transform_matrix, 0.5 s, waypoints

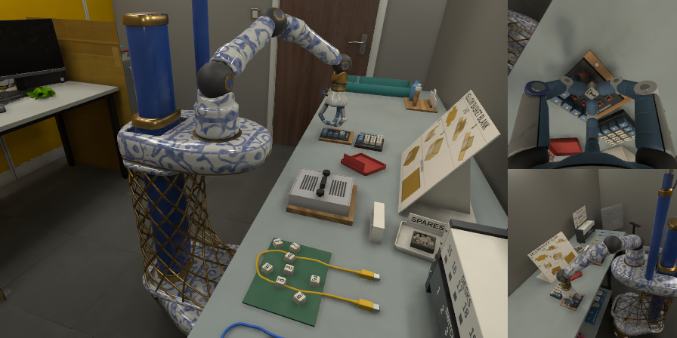R 388 448 38, 0 -1 -100, 96 29 0, 18, tips 0 -19 132, 15 8 132, -14 8 132. Base. Camera 492 -889 521, -28 83 -48, 94 33 2
matrix: -0.292 0.956 -0.001 0.388 0.956 0.292 -0.008 0.448 -0.007 -0.003 -1.000 0.038; gripper: 0.018; thumb: 0.000 -0.019 0.132; index: 0.015 0.008 0.132; middle: -0.014 0.008 0.132
base: 0.000 0.000 0.000

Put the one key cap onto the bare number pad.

matrix: -0.260 0.965 -0.040 0.390 0.965 0.261 0.025 0.448 0.035 -0.032 -0.999 0.032; gripper: 0.004; thumb: 0.000 -0.018 0.131; index: 0.012 0.006 0.130; middle: -0.012 0.007 0.131
